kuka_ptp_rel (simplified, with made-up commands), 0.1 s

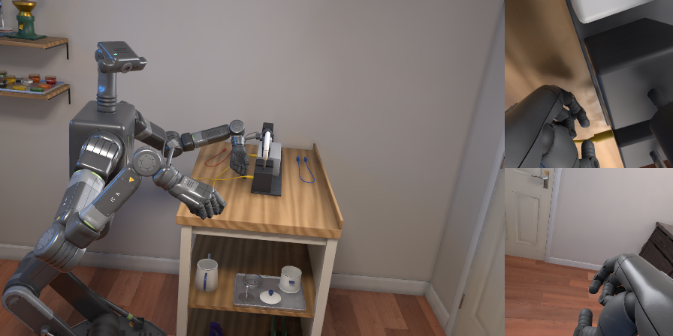R joints -18 61 63 129 73 -87 43, 342 -452 242, 33 26 -91, 88 -42 20, 11, tips 18 28 106, 18 66 108, 6 43 75, -10 40 66, -21 39 59. L joints 43 42 -13 70 83 -100 108, 531 316 67, 20 -95 -22, 8 -21 97, 8, tips 13 -31 105, 18 -63 108, 6 -45 64, -10 -43 57, -22 -41 51. Torso joints 307. Base. Camera 287 -1594 812, 13 93 -35, 99 -10 9

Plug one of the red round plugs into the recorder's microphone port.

R: GRIP(11.1)
L: PTP_REL {A1 -3.69, A2 3.44, A3 3.26, A4 5.21, A5 -0.12, A6 1.92, A7 2.77}
L: GRIP(10.8)
L: SET_middle({middle_x 0.0, middle_y 0.0, middle_z 1.4})
L: SET_ring({ring_x 0.0, ring_y 0.7, ring_z 1.4})
